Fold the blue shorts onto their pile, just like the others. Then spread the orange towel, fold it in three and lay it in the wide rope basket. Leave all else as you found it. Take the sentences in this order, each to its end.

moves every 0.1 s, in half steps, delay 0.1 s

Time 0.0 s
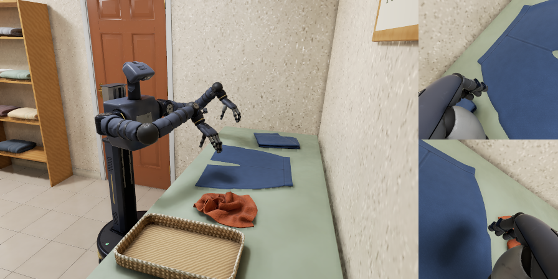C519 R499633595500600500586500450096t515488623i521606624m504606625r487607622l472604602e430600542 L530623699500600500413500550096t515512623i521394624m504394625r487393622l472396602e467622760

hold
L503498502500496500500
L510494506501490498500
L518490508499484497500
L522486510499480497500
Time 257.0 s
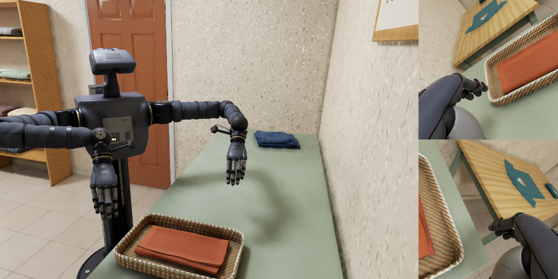C519 R420628446502600495536494407096t515488623i521606624m504606626r487607622l472604602e333570447 L519628500498599486515514598096t515512623i521394624m504394626r487393621l472395602e518586609

hold
hold
hold
hold
hold
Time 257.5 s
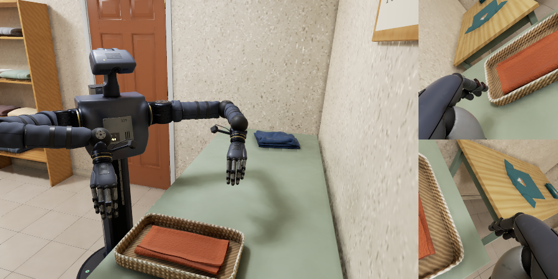C519 R420628446502600495536494407096t515488623i521606624m504606626r487607622l472604602e333570447 L519628500498599486515514598096t515512623i521394624m504394626r487393621l472395602e518586609

done
